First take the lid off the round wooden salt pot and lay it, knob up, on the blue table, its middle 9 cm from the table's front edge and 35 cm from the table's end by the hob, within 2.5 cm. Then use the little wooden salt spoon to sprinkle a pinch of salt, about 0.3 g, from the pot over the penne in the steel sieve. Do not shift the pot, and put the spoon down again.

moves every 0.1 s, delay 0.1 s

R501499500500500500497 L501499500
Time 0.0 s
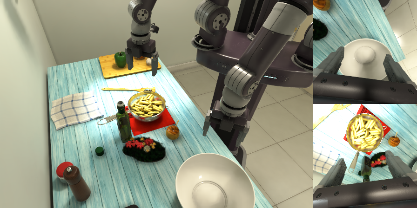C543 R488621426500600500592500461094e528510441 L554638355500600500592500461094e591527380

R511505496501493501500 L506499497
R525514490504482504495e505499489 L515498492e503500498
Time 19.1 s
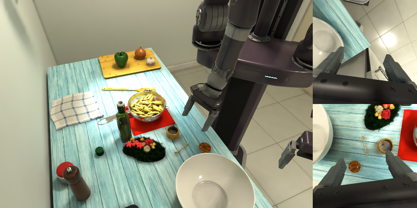C543 R538656388464588470437500578094e560536403 L602635324500600500592500461094e618522363

hold
hold
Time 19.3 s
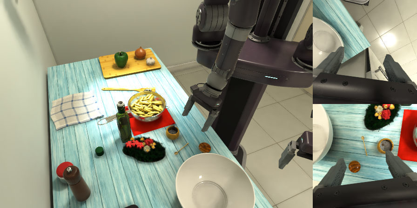C543 R538656388464588470437500578094e560536403 L602635324500600500592500461094e618521363

hold
hold
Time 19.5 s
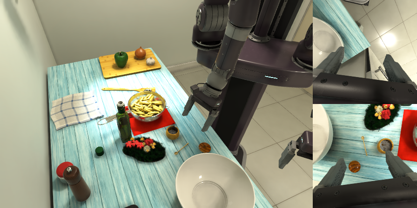C543 R538656388464588470437500578094e560536403 L602635324500600500592500461094e618521363

hold
hold
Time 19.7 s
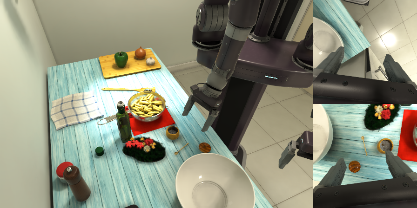C543 R538656388464588470437500578094e560536403 L602635324500600500592500461094e618521363

hold
hold
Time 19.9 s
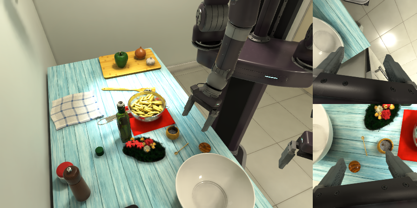C543 R538656388464588470437500578094e560536403 L602635324500600500592500461094e618521363

done
